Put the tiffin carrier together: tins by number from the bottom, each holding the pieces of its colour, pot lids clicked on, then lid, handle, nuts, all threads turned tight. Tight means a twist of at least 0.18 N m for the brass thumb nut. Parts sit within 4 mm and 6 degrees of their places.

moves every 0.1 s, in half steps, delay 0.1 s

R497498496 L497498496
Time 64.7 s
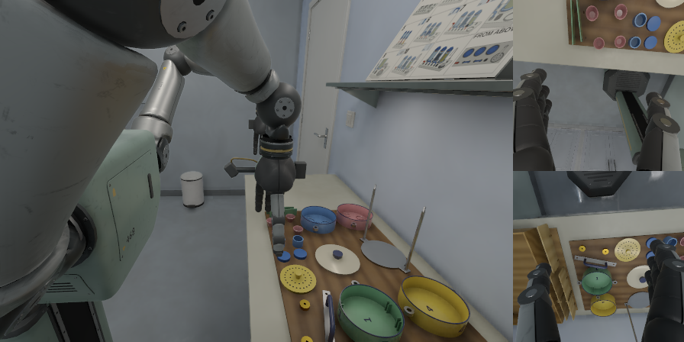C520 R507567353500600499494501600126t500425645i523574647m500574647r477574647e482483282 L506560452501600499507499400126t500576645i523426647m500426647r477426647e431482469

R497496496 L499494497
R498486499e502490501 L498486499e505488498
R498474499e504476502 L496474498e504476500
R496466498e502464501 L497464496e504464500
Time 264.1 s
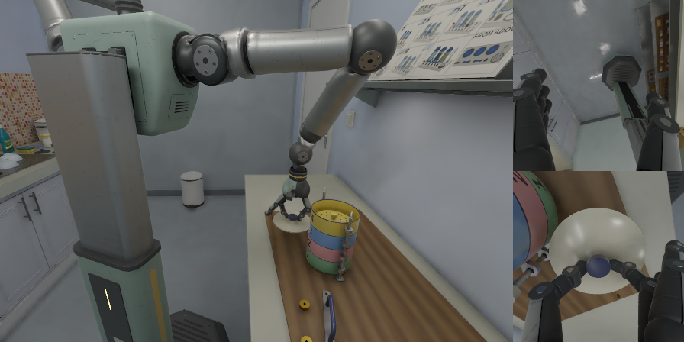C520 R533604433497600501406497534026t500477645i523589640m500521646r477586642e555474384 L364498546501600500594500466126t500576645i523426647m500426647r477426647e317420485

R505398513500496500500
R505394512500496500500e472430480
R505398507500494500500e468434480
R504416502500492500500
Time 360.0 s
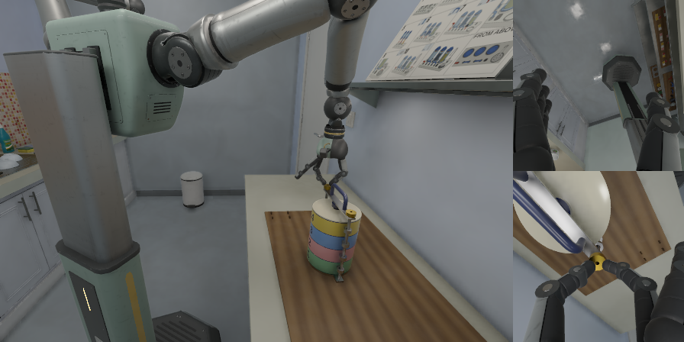C520 R558573424501600500425500566008t500487643i523595636m500513646r477594636e536461365 L368498549501600500590499456126t500576645i523426647m500426647r477426647e315420493

R499494497499564502500t500503499i500495503m500493497r500494504
R499488497500516500500t500502499i500498501m500494498
R497488496500458500500t500501500i500498501m500495499r500497502
R495490496500414500500i500497502m500497499r500499501
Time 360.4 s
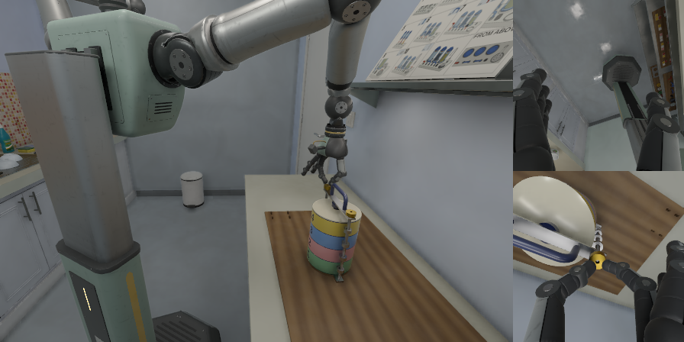C520 R558572424500600500441500580004t500488643i523590639m500510645r477589640e536462364 L368498549501600500590500456126t500576645i523426647m500426647r477426647e315420493

R494496499500396500500t500496502i500512491m500506502r500514489
R496498498499390497500i500512491
R498500499499390497500i500512490m500505502
R498498499500392500500
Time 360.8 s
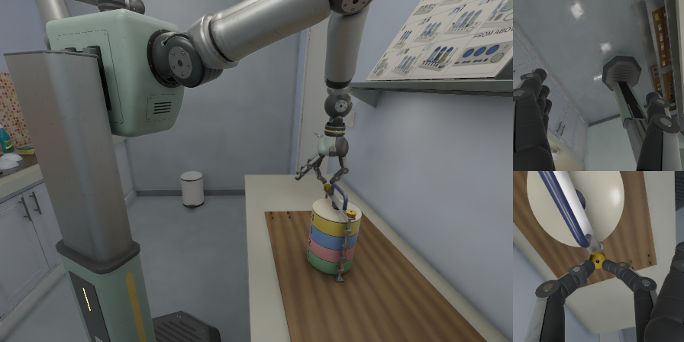C520 R558571424501600500401501514010t500486644i523598633m500513646r477599632e535459366 L368498549501600500590500456126t500576645i523426647m500426647r477426647e315420493

R497498496500390500500e498478517
R500498496500390500500t500499500
R497498496498390499500
R498498499500400500500
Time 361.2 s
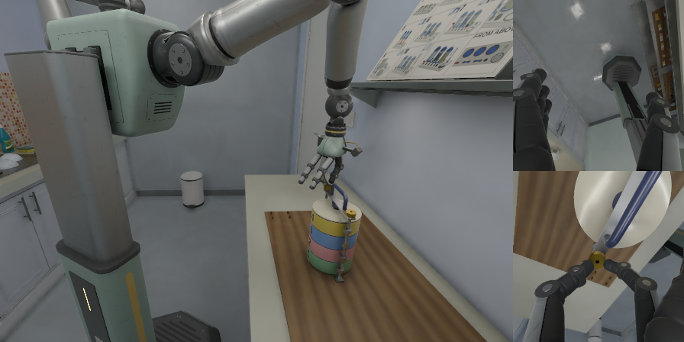C520 R558572423500600500423500436012t500484645i523602629m500514647r477602629e535454368 L368498549501600500590500456126t500576645i523426647m500426647r477426647e315420493

R498508499500438500500
R498514499501486498500
R496510498501544498500
R496506498502588501500
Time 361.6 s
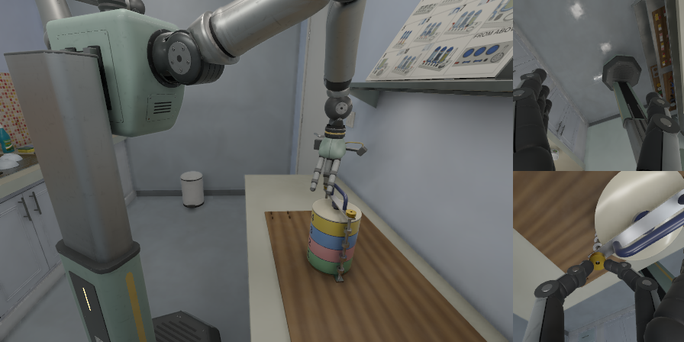C520 R558573424501600500447500415012t500484645i523602629m500515646r477602629e535453370 L368498549501600500590499456126t500576645i523426647m500426647r477426647e315420493

R498506499502608501500
R498506499500612500500
R498504499499614502500
R498504499502614501500
